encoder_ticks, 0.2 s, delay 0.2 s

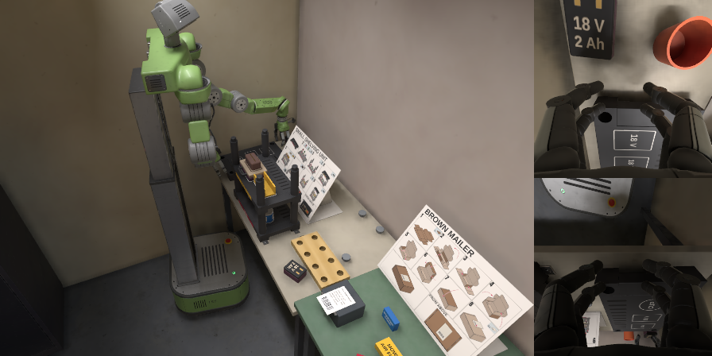R joints -90 -19 54 47 10 -93 19, 156 188 779, 30 7 -95, -22 98 0, 54, tips 19 -35 146, 18 35 146, -18 36 146, -18 -35 146. L joints 21 27 21 29 152 92 -125, 564 380 785, 0 0 -100, 22 -97 0, 55, tips 18 36 147, 18 -35 147, -18 -35 147, -18 35 147. Torso joints 788. Base. Camera 99 -1495 2022, 15 77 -62, 98 -21 -3
1023,1830,2663,2578,2159,988,2260,54,19,-35,146,18,35,146,-18,36,146,-18,-35,146,2282,2359,2284,2381,3782,3097,625,55,18,36,147,18,-35,147,-18,-35,147,-18,35,147,788,0,0,2048

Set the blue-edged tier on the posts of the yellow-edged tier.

1028,1879,2603,2537,2126,1052,2246,54,19,-35,146,18,35,146,-18,36,146,-18,-35,146,2285,2419,2196,2339,3822,3010,648,56,18,36,147,18,-36,147,-18,-35,147,-18,35,146,788,0,0,2048
